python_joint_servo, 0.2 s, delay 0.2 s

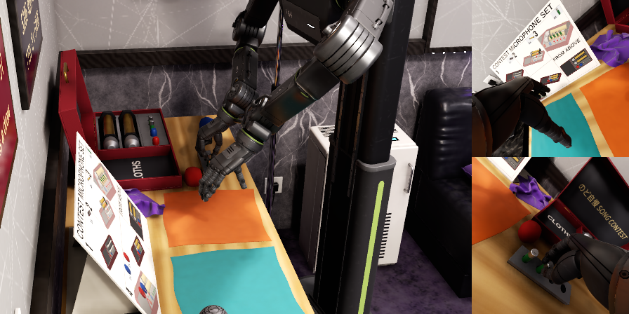R joints 0 41 -65 110 -22 -68 90, 303 -159 48, 0 0 -100, 98 -19 0, 5, tips 13 29 104, 21 46 105, 5 48 105, -8 34 49, -18 34 44. L joints 89 52 -141 122 8 -55 114, 415 226 177, 0 0 -100, -100 0 0, 81, tips 13 10 103, 18 -89 104, 3 -90 105, -11 -90 102, -24 -88 86. Torso joints 926. Base. Camera 883 1353 911, -35 -81 -47, -92 39 3
right.servo_j([0.001, 0.722, -1.129, 1.928, -0.381, -1.190, 1.565])
right.gripper.move(0.005)
right.move_thumb(0.013, 0.029, 0.104)
right.move_index(0.021, 0.046, 0.105)
right.move_middle(0.005, 0.048, 0.105)
right.move_ring(-0.008, 0.034, 0.049)
right.move_little(-0.018, 0.034, 0.044)
left.servo_j([1.555, 0.913, -2.469, 2.135, 0.137, -0.956, 1.993])
left.gripper.move(0.081)
left.move_thumb(0.013, 0.010, 0.103)
left.move_index(0.018, -0.089, 0.104)
left.move_middle(0.003, -0.090, 0.105)
left.move_ring(-0.011, -0.090, 0.102)
left.move_little(-0.024, -0.088, 0.086)
torso.move(0.926)
base.move(0.000, 0.000, 0.000)

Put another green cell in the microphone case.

right.servo_j([0.013, 0.737, -1.141, 1.956, -0.370, -1.210, 1.567])
right.gripper.move(0.000)
right.move_thumb(0.015, 0.046, 0.097)
right.move_index(0.018, 0.039, 0.102)
right.move_middle(0.004, 0.040, 0.101)
right.move_ring(-0.008, 0.035, 0.048)
right.move_little(-0.018, 0.035, 0.043)
left.servo_j([1.554, 0.913, -2.469, 2.134, 0.136, -0.955, 1.994])
